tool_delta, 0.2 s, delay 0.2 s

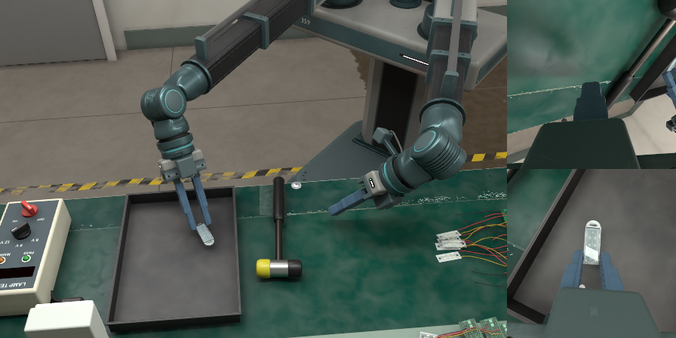R -138 762 683, 23 85 -48, -90 -1 -43, 19. L 131 743 686, -60 76 22, -75 -45 -48, 0. Camera 789, -3 68 74, 100 4 0

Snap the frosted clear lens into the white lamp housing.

R496501506501493500497 L500500500500500500500
